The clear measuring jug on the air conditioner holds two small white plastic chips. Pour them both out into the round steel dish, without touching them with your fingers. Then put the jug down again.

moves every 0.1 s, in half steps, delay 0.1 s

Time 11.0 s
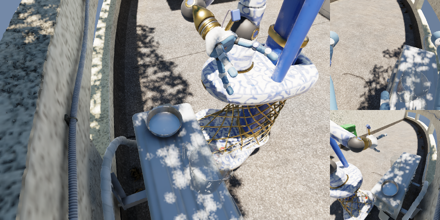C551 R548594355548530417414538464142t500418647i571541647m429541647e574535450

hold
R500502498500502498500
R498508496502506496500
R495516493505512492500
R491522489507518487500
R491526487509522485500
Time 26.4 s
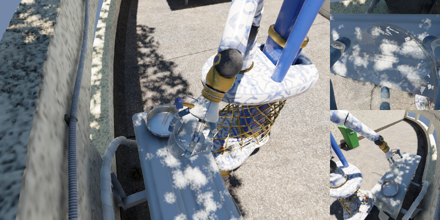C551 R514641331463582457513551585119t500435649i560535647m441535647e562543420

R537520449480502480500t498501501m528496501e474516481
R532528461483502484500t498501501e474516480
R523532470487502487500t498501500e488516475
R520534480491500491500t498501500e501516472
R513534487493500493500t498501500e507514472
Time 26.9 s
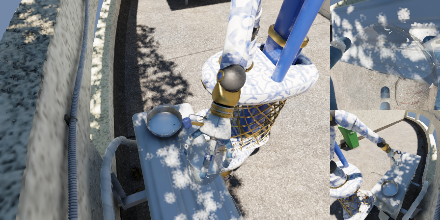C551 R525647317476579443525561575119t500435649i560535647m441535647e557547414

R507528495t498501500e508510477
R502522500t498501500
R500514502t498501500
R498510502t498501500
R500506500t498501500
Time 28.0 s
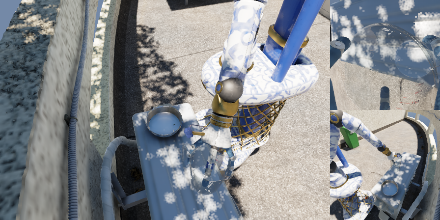C551 R527654315479578441526563573120t500434649i560534647m441533647e559550408

Rt500499500i501501500m499502500
Rt500498500i501502500m499502500
Rt500497500i502502500m499502500
Rt500493499i505503500m495504500
Rt500488499i509506500m492505500
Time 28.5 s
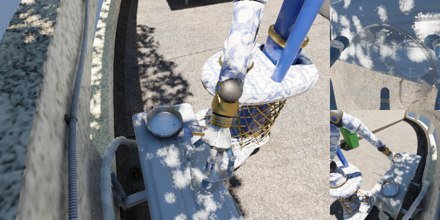C551 R526655315479578441526563573126t500431649i563536647m438536647e559550408

Ri509506499m492504500
Rt500493499i507504499
Rt500497499i503502499
Ri500500501
R500498502i497498501
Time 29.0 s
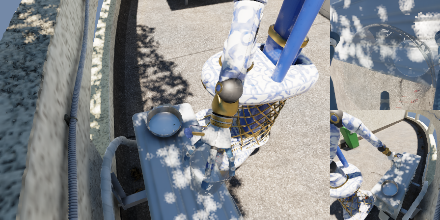C551 R527655315479578441526563573142t500419647i575543646m429541647e559550408

R503492506i496498501
R505482513
R508470521
R511458529
R513446535
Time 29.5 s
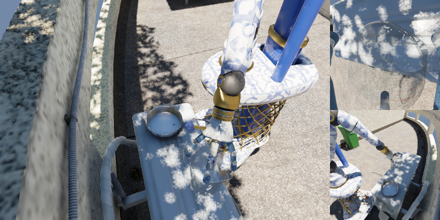C551 R528648320478578441526563573142t500418647i571541647m429541647e560546415

R514438539
R516432542
R514428541
R513436535e508482567
R510446525e511488553
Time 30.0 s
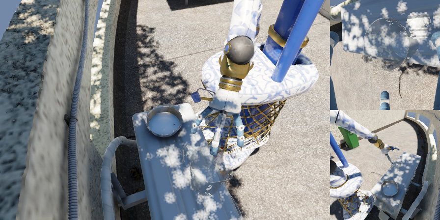C551 R532631330478577441526563573142t500418647i571541647m429541647e561539431

R506462517e513492533
R505476511
R501488506
hold
hold
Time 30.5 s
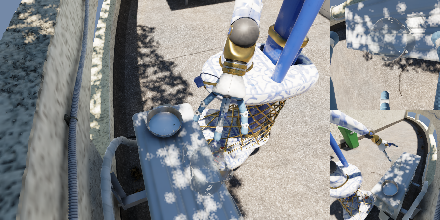C551 R533624334478578441526563573142t500418647i571541647m429541647e565537440

hold
hold
hold
hold
hold
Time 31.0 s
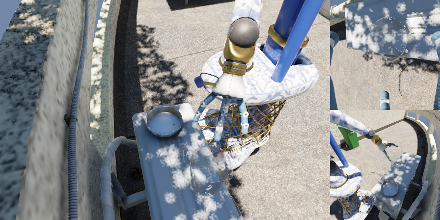C551 R533624334478578441526563573142t500418647i571541647m429541647e565537440

hold
hold
hold
hold
hold
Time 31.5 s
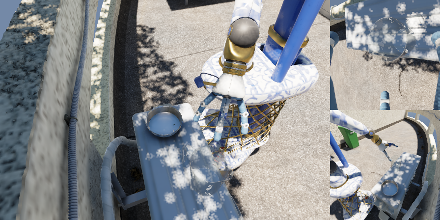C551 R533624334478578441526563573142t500418647i571541647m429541647e565537440

done
